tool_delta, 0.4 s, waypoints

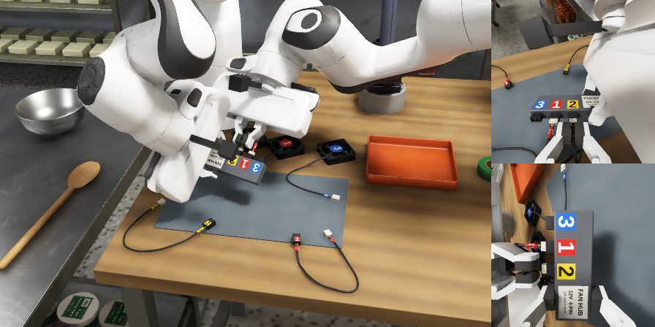R -72 549 827, 59 74 34, -42 63 -66, 37. L -24 522 847, -43 63 -65, -83 0 55, 4. Camera 614, -2 56 83, 100 4 0

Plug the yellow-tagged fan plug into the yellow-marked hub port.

R501502502501500501490 L499499502500500500496
